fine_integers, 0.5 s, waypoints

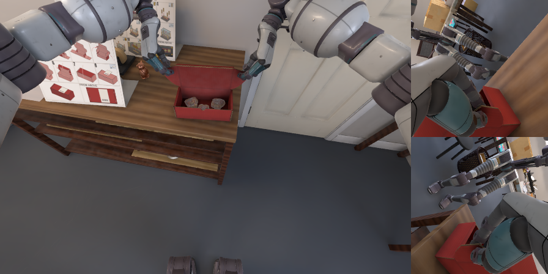R 780 -135 938, 5 54 -84, -100 -3 -7, 0, tips 22 47 153, 31 64 155, 6 65 153. L 793 172 940, 1 -45 -89, 99 -11 6, 0, tips 21 -47 152, 27 -64 154, 6 -65 153. Base. Camera 216 2 1343, 54 2 -84, 3 -100 0
77981,-13522,93778,-19255,18269,4859,0,2216,4656,15264,3116,6358,15459,646,6531,15348,79320,17234,93951,20633,18271,-4262,0,2067,-4681,15207,2717,-6413,15400,574,-6497,15336,0,0,0

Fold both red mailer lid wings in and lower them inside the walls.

77650,-13540,93684,-18491,18819,4703,0,2477,6953,14405,2897,4774,14770,677,5964,15093,78986,17214,93927,19874,18888,-4132,0,2430,-6879,14299,2853,-4702,14722,622,-5917,15023,3,-8,1
